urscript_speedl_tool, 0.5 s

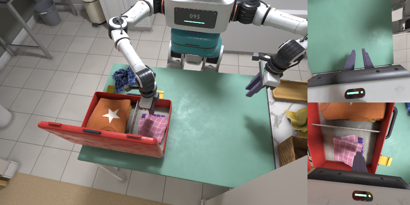R -91 848 445, -1 100 -5, 23 5 97, 0. L 364 770 488, -20 98 4, 19 0 98, 26. Base. Camera 932, -8 86 50, 100 9 0

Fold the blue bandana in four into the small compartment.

speedl(in_tool([0.000, -0.015, 0.079, -0.10, 0.02, 0.05]), a=5) # right
rq_move(255) # right
speedl(in_tool([0.000, 0.000, 0.000, 0.00, 0.00, 0.00]), a=5) # left
rq_move(202) # left
set_base([0.000, 0.000, 0.000])
